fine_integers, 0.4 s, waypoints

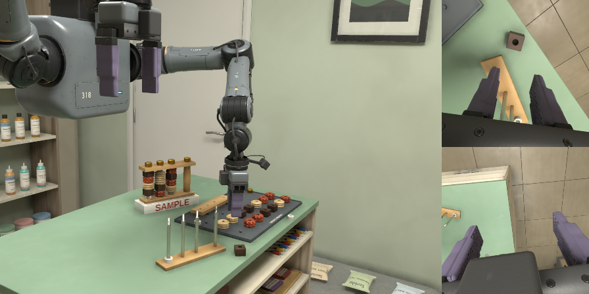R 511 -428 515, 0 0 -100, 0 -100 0, 94. L 477 94 142, -1 0 -100, 59 -80 0, 41. Base. Camera 926 -977 563, -41 89 -20, 90 43 4
51085,-42796,51513,-31413,10,-9,9400,47689,9398,14158,-29816,-9829,92,4058,0,0,0

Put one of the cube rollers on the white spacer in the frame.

51061,-42816,51504,-31418,9,2,9400,49252,11172,6080,-30174,-8850,-43,4058,-17,-19,3
